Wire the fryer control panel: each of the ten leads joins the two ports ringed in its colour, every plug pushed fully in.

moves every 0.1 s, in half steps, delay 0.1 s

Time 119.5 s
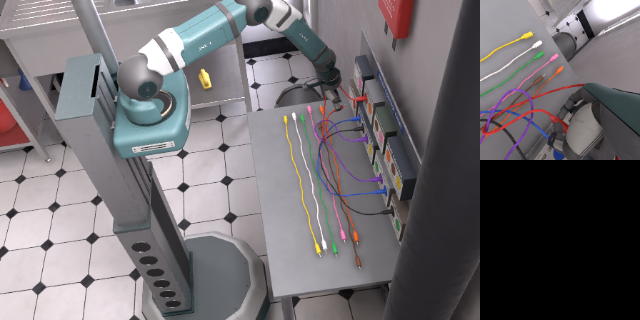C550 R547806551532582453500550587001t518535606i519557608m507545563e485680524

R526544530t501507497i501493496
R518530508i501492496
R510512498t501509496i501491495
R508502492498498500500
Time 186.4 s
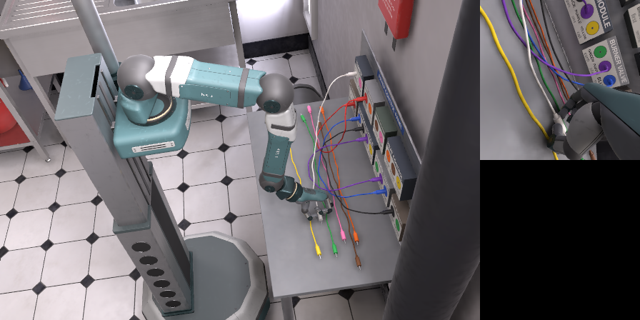C550 R522841464519592465596490526003t517533607i518559608m507544574e495706470

Rt501501499i501497498m500500499
Rt501505497i501493496m500500497
Rt501507496i501491496
Rm500500497
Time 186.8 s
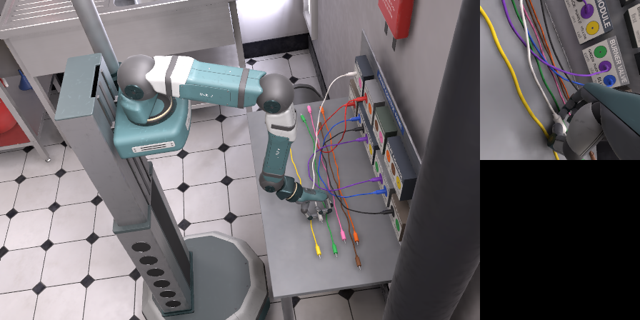C550 R523841464519592465596490526002t517533606i518557607m507544572e495706470

Rt501508496m500500497
Ri502492496m500500497
Rt501506497i501494497m500500497
Rt501504498i501496498m500500497
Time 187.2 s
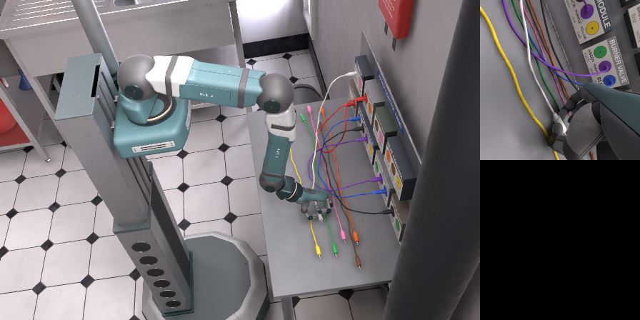C550 R523841464519592465596490526002t517534606i519557608m507544568e495706470

R500496502500498500500m500500497
R500472512498496500500m500500497
R498448524498492502500m500501498
R492440552496482508500
